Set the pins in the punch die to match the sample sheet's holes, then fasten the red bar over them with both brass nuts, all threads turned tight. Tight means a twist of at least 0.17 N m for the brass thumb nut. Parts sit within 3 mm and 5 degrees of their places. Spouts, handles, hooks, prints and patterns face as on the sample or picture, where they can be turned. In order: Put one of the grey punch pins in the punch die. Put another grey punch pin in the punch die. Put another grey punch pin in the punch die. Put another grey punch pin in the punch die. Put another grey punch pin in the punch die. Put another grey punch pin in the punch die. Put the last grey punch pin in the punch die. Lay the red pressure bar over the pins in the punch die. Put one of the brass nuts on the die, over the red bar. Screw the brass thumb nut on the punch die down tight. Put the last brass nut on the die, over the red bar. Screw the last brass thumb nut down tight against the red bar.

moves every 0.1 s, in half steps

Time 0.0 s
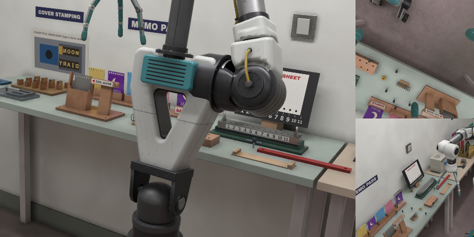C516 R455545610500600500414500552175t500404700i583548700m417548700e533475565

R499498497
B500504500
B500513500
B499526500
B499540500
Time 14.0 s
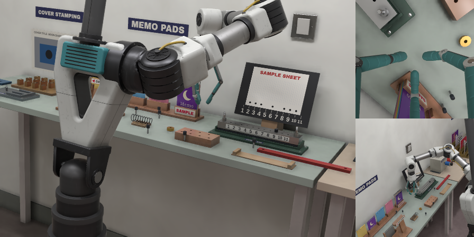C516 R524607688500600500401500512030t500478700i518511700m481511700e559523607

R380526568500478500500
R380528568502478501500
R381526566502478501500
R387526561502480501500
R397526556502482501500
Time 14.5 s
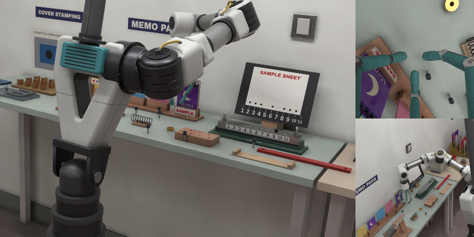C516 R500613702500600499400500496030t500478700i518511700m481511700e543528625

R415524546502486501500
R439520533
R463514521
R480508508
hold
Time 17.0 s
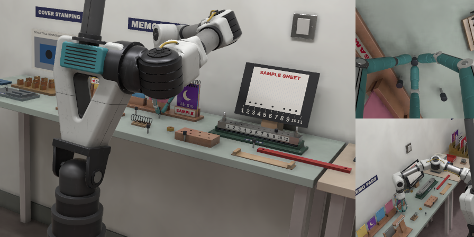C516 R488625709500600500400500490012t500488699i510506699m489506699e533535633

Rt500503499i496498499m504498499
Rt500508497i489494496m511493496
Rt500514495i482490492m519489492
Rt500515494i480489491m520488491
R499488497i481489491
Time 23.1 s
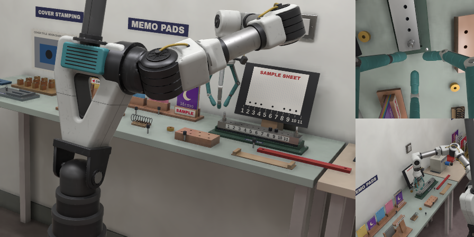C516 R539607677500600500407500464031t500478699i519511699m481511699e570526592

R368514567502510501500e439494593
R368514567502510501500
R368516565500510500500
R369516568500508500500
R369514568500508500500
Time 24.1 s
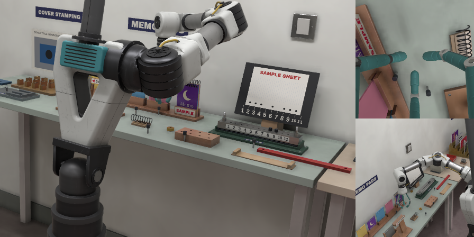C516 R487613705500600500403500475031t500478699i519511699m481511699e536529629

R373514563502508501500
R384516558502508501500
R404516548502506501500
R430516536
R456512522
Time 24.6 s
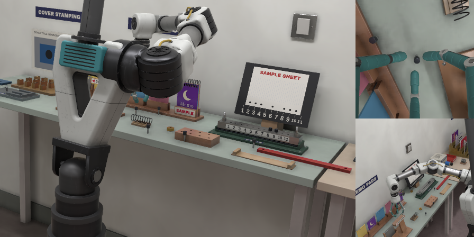C516 R466617716500600500402500480031t500478699i519511699m481511699e515535640

hold
hold
hold
hold
R499508497t500499501
R499518496t500503499i494496498m506497498
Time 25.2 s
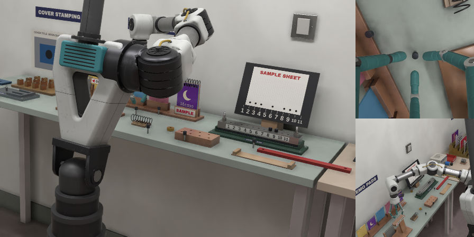C516 R465618717500600500402500480031t500477699i518511699m481511699e512536641

R499528496t500501500i499499500m502499500
R499530496t500502500i498499500m502499500
R499526497t500508498i492495497m508495497
R499520497t500503501i498499501m502499501
R499514497t500506501i499499501m505497501
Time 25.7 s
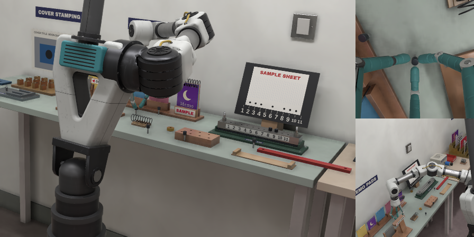C516 R465624717500600500402500480017t500484699i512507698m487507698e513539642

Rt500501501i500500502m500500502
Rt500505500i497498500m503498500
Rt500504500i497498500m503498500
Rt500501500i499499500m502499500
Rt500505498i492495497m508495497
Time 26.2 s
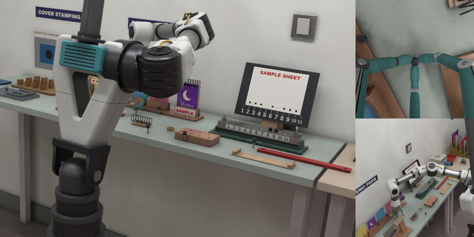C516 R465625716500600500402500480011t500488699i511506699m490506699e513539642

Rt500512495i484491493m516491493
Rt500515494i480489491m519489491
R504492495e503492499
R511482487i482489492
R530470468
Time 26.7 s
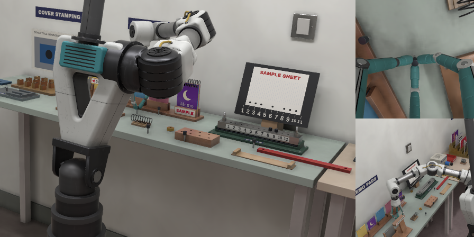C516 R466624716500600500402500480007t500490698i509505698m492505698e514538641

R552462444
R573458422
R588460408
R597464401
R600468398
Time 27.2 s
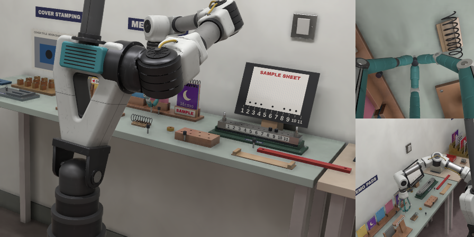C516 R482616700500600501402500480007t500490698i509505698m492505698e533528631

R600468398
R600470398
R605472404
R610474412e591484401
R619478422
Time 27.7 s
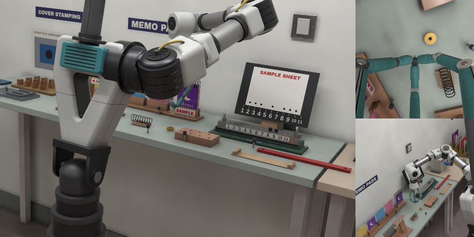C516 R504611680500600501402500480007t500490698i509505698m492505698e555522611

R626480433
R630484445
R634488457
R636492464
R639492467e547520421
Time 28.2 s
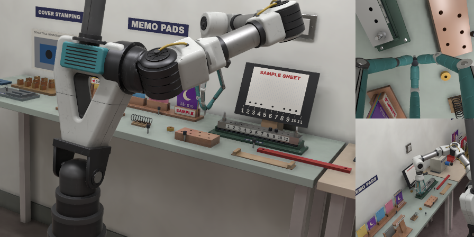C516 R531608669499600501402499480007t500490698i509505698m492505698e570524591

R640494470e539516427
R642494470
R635498472t500513495i482488491
R624506474
R599514478
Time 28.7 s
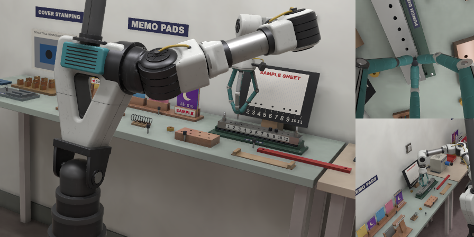C516 R560609663499600500402499480007t500490698i509505698m492505698e577528577

R567522486
R537520492
hold
R503504499
hold
hold
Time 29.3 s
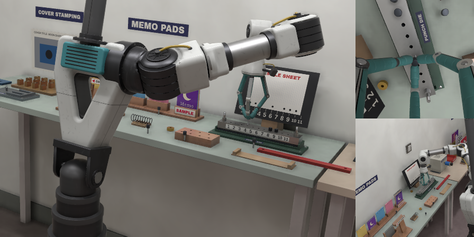C516 R567612662500600500402500480007t500490698i509505698m492505698e579531574

R496502501
R493508502
R493514502
R496518501
R496522499
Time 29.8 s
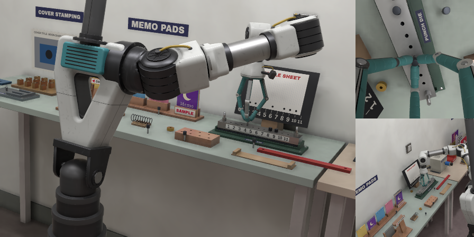C516 R566615662500600500402500480007t500490698i509505698m492505698e579531574

R499524497t500509497i486491494m514492494
R498520499t500503499i495497498m505497498
R498512499t500499500i501500500m499500500
Rt500499500i501501500m499501500
Rt500499500i501501500m499501500
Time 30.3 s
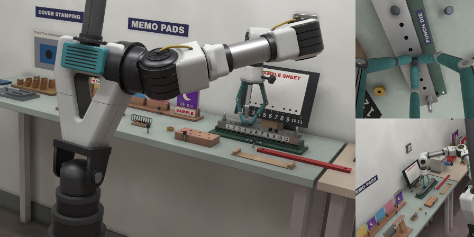C516 R566618662500600500402500480011t500488699i511506699m490506699e579533575

Rt500498500i502501500m498501500
Rt500498500m498501500
Ri502501500m497502500
Rt500498500i502501500m497502500
R496490499t500498501i502501501
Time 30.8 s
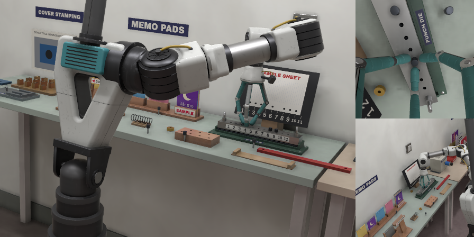C516 R566618662500600500402500480018t500485699i513508699m486508699e579533574

R494476498t500498501
R477460498500502500500i501501501m499500501
R454444498500504500500t500499500e489470502
R420446497500508500500t500495500i504503500m496503500
R391458495500510500500t500495500
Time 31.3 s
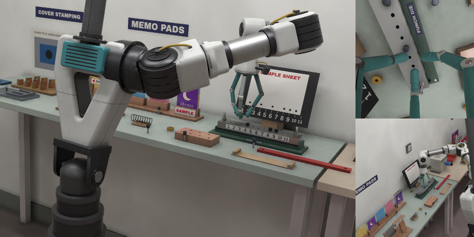C516 R559610662500600501402500482026t500480699i517510700m483510699e578529575

R371482492498512499500m497502500
R362500493498512499500
R360508494500512500500
R358510494500512500500e474480548
R358514494500514500500
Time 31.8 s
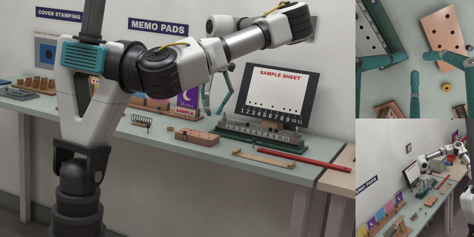C516 R531610661501600500400501491031t500478700i519511700m481511700e574524583

R358514492499514502500
R358514492499512502500
R358512492501512503500
R358514492500512500500
R358516494500512500500e438480578
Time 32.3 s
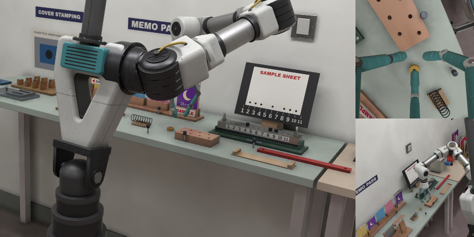C516 R503613660501600500400501500031t500478700i519511700m481511700e564519597

R365516492500512500500
R377516492499510502500
R400516494499508502500
R427516495
R454512498
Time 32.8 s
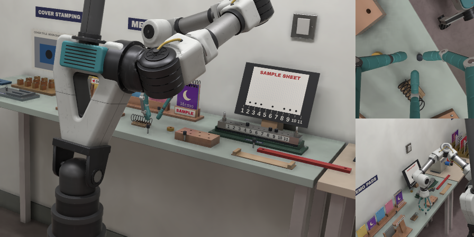C516 R481617659500600499400501506031t500478700i519511700m481511700e551516611

R475506498
hold
hold
hold
R498508499t500502499i497498499m503498499
R501518498t500508498i490494497m509494497
